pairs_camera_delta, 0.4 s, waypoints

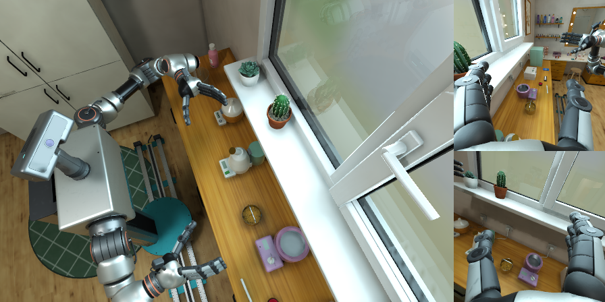R -63 263 708, 79 -55 27, 57 51 -64, 126, tips 0 -75 145, 23 74 147, 0 74 147, -23 74 147. L -74 -144 881, 54 78 -31, -84 54 -9, 126, tips 0 76 145, 23 -74 147, 0 -74 147, -23 -74 147. Base. Camera 1322, -6 -41 -91

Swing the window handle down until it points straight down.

R: position x=+105 y=-68 z=-98 rotation rx=-14.6 ry=+11.6 rz=+1.4 | L: position x=+1 y=+1 z=-1 rotation rx=+0.1 ry=+0.0 rz=+0.0 | base forward=+0 left=+0 turn_left=+0.0
